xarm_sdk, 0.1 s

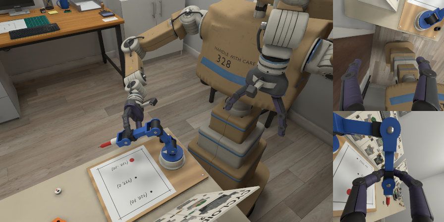R 559 -104 913, 71 71 0, 31 -31 90, 13, tips 0 -14 145, 0 15 146. L 369 177 1025, 0 0 -100, 0 -100 0, 126, tips 0 75 146, 0 -74 147. Base. Camera 847 296 1422, -57 -51 -65, -67 74 0
right.set_servo_cartesian([559.1, -103.8, 913.1, 89.9, -25.7, 135.0])
right.set_gripper_position(87)
right.move_thumb(0.0, -14.2, 145.3)
right.move_index(0.0, 15.2, 145.8)
left.set_servo_cartesian([368.6, 177.1, 1025.1, -180.0, 0.1, 0.0])
left.set_gripper_position(850)
left.move_thumb(0.0, 74.6, 146.0)
left.move_index(0.0, -74.0, 146.6)
base.move(0.0, 0.0, 0.0)

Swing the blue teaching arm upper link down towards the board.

right.set_servo_cartesian([555.6, -102.7, 907.6, 89.6, -29.7, 134.1])
right.set_gripper_position(0)
right.move_thumb(0.0, 17.0, 126.7)
right.move_index(0.0, -26.7, 117.3)
left.set_servo_cartesian([368.8, 177.4, 1024.9, -180.0, 0.1, 0.0])
base.move(-0.1, 0.0, 0.0)
